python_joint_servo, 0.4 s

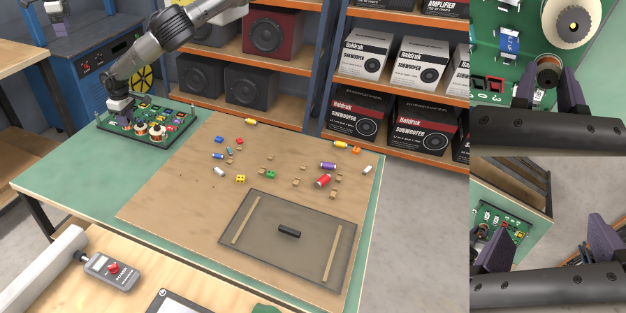R joints 87 73 -86 121 -90 91 -97, 420 -360 298, 0 1 -100, -57 -82 -1, 94. L joints 85 5 -127 86 87 -53 -168, 470 -12 49, 0 0 -100, 95 31 0, 29. Torso joints 511. Base. Camera 1029 918 744, -60 -46 -66, -60 80 0
right.servo_j([1.521, 1.273, -1.508, 2.115, -1.572, 1.586, -1.699])
right.gripper.move(0.094)
left.servo_j([1.491, 0.087, -2.211, 1.509, 1.517, -0.922, -2.928])
left.gripper.move(0.029)
torso.move(0.511)
base.move(0.000, 0.000, 0.000)

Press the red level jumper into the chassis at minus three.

right.servo_j([1.524, 1.273, -1.507, 2.116, -1.568, 1.590, -1.698])
left.servo_j([1.579, 0.154, -2.210, 1.655, 1.517, -0.933, -2.648])
left.gripper.move(0.036)
torso.move(0.509)
